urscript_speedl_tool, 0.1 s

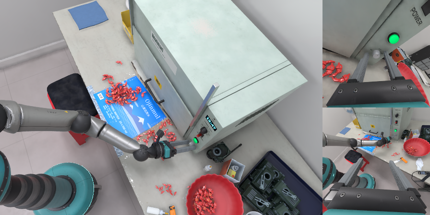R -159 537 -170, 21 60 77, 84 29 -46, 80. L 184 870 216, 94 27 22, 35 -70 -62, 46. Camera 1699, 6 91 42, 100 -6 0

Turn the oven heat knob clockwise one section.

speedl(in_tool([0.000, 0.000, 0.000, 0.00, 0.00, 0.00]), a=5) # right
rq_move(0) # right
speedl(in_tool([0.002, -0.003, -0.001, -0.03, 0.03, 0.02]), a=5) # left
rq_move(237) # left
